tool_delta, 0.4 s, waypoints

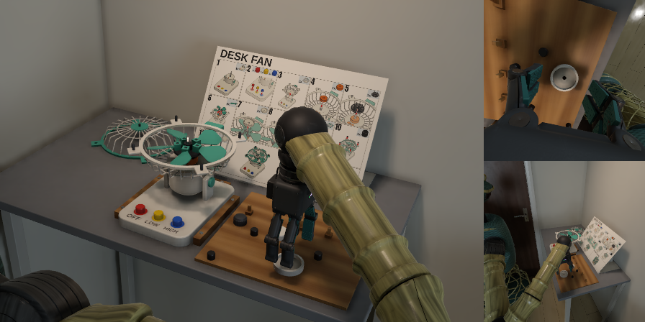R 114 663 881, 0 100 0, -47 0 -88, 83. Camera 1543, 2 49 87, 100 -4 0

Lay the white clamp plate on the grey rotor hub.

R499500515500500500484
